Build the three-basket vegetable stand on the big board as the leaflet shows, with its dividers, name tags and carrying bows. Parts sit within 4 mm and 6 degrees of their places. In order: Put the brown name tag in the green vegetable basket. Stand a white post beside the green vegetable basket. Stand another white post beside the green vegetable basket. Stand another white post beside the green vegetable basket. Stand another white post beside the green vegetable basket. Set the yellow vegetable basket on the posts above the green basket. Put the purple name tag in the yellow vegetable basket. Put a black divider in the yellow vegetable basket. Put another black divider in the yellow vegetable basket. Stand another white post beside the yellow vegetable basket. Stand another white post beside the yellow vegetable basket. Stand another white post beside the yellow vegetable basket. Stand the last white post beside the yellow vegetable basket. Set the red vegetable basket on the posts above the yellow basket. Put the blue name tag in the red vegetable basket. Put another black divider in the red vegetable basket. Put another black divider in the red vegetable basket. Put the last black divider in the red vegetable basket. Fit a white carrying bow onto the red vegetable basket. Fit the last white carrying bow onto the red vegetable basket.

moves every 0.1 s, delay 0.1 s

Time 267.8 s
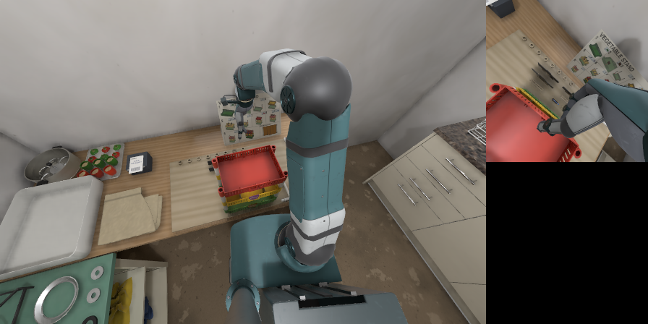C558 R501636373516581443479559578013t540508624i519531603m505541612e528539304 E496558

Rt502500499i500500498
Rt502500499i500500498
Rt502500499i500500498
Rt502500500i500499498
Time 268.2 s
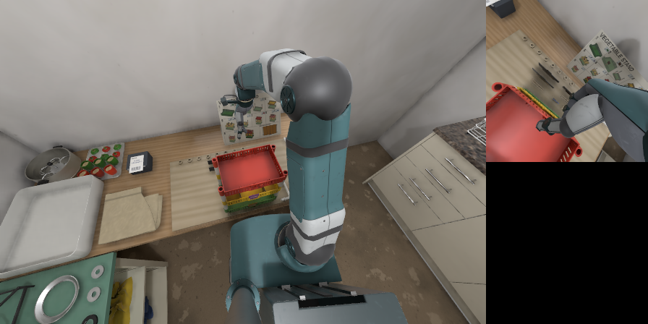C558 R501636373515581443479559578012t543508623i519531600m505541612e528539304 E496558

Rt502500500i500499498
Rt502500500i500499498
Rt502500499i500500498
R500499500500501500500t502500499i500500498
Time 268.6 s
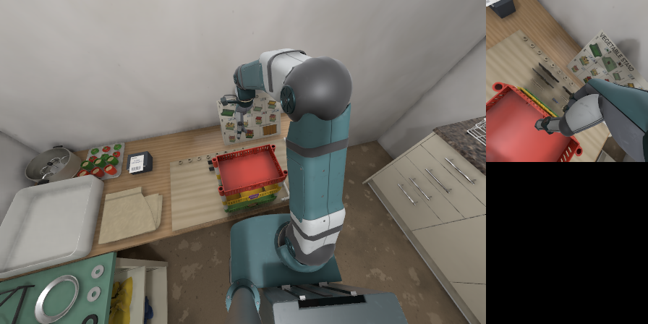C558 R501636373515581443479559578012t545508623i519530598m505541612e528539305 E496558

R501496500499505500500t502500499i500500498
R503496502499509500500t502500500i500500498
R505507504498516499500t502500500i500500498
R506519504497521499500t502500500i500500498
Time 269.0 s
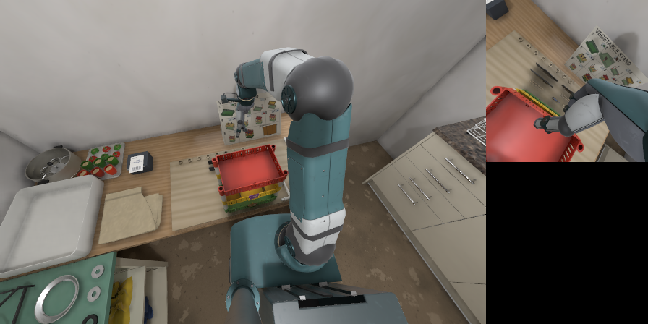C558 R502636374508580440490560579012t548508622i519529594m505541612e528539306 E496558

R506530505497524499500t502500499i500500498
R506535505497525498500i500500498
R506538504497526498500i500500498
R506540503498526498500i500500498
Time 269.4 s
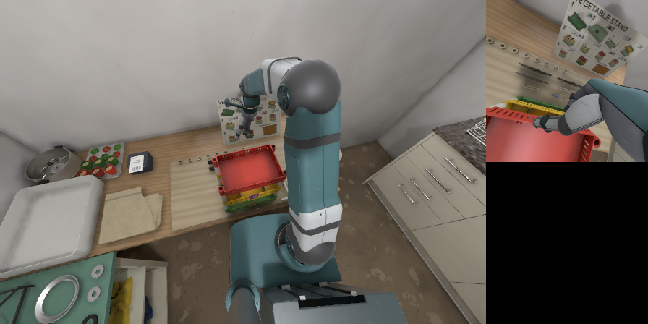C558 R503648375489577437517564575012t550508621i519529592m505541612e528543311 E496558

R507542503498525498500i500500498
R507542503497525497500i500500498
R506543503497526497500i500500498
R505544504498526497500i500500498
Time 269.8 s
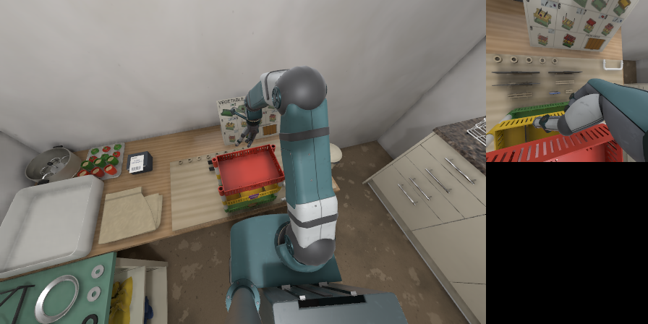C558 R505666377469575442546566560012t550508621i519529589m505541612e528550321 E496558

R505545503498525496500i500500498
R506546502498525496500t500501500i500500498
R505548502498525496500i500500498
R504549503498524495500i500500498
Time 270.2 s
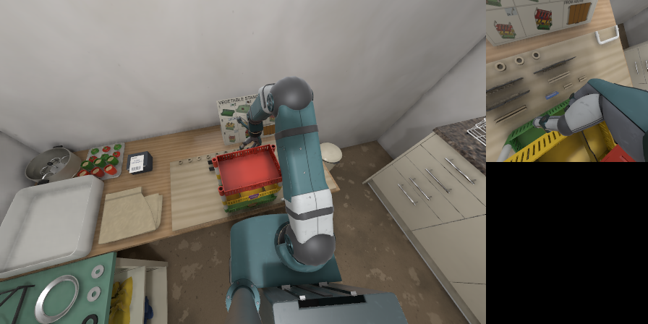C558 R508689379451575456570564531011t550509621i519529586m505541612e527564333 E496558

R504549502498522496500i500501498
R503547502499518496500t500501500i500501498
R502538501499512497500i500501498
R501527500500506499500t500502500i500500498
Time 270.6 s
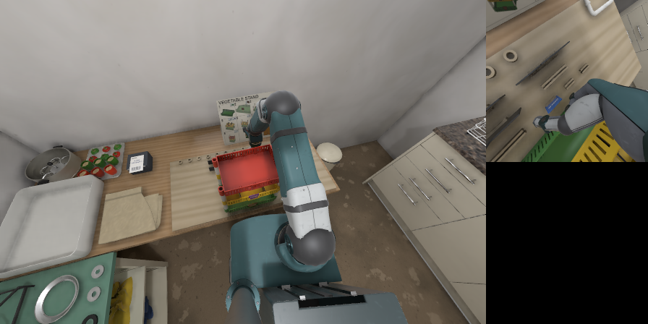C558 R509707380446577467579560510011t550510621i519530584m505541612e526575339 E496558

R500513499t501502499i500500497
R499503499500501500500
Rt501501499i500501498
Rt501500499i500501498
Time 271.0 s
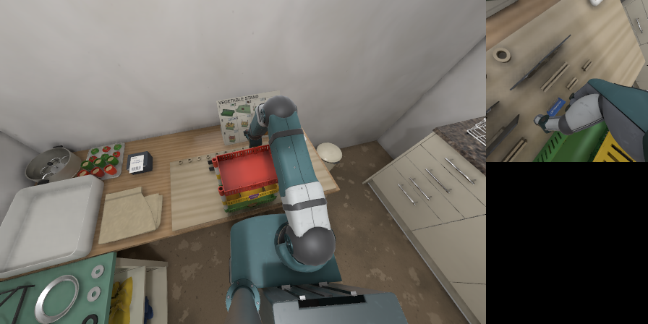C558 R509712380445577469580560507009t551512620i519531580m505541612e526581341 E496558

Rt501500500i500501498
Rt502500500i500501498
Ri500501498
Ri500501498
Rt501499499i500501498
Rt501512500i500501498
Ri500501498
Rt501512500i500501498
